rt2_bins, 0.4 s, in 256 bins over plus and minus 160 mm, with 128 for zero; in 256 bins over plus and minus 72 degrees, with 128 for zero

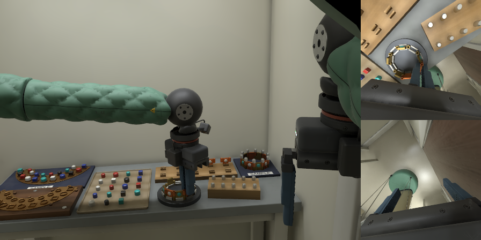R 354 -412 1018, 0 0 -100, 0 -100 0, 110. L 668 -138 858, 0 0 -100, -59 -81 0, 6. Base. Camera -13 -324 1256, 92 26 -30, 26 -96 -6

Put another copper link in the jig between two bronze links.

0 128 128 128 128 128 128 0 128 128 127 128 128 128 241 128 128 128
